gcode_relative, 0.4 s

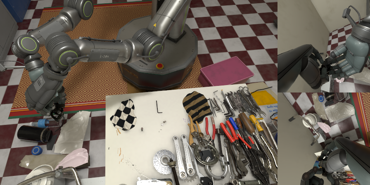R 803 80 250, 36 93 -8, -1 -8 -100, 2, tips 17 44 148, 27 63 149, 4 63 149, -16 63 144, -33 62 130. L 786 91 277, 3 -1 -100, -96 26 -3, 7, tips 21 -38 128, 21 -74 129, 8 -51 88, -12 -48 78, -26 -47 69. Camera 807 519 830, -40 -34 -85, -64 77 -1

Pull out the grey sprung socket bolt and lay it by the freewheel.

T1 G91 G1 X0.0 Y0.0 Z0.0 A0.0 B0.0 C0.0 S0.0
T2 G91 G1 X1.2 Y-1.2 Z1.0 A-0.4 B0.1 C-14.2 S7.0
T2 M100 (little) 0.8 0.5 1.2
